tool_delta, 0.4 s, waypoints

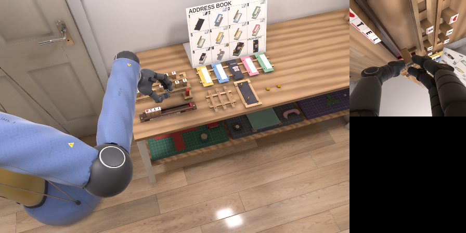R -52 952 692, 61 77 19, 10 -32 94, 7, tips 0 -15 175, 15 17 178, -15 10 176. Base. Camera 1067, -1 86 51, 100 2 0

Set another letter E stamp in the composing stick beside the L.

R506445484499501500493t500504498i500491497m500500500 B500500500
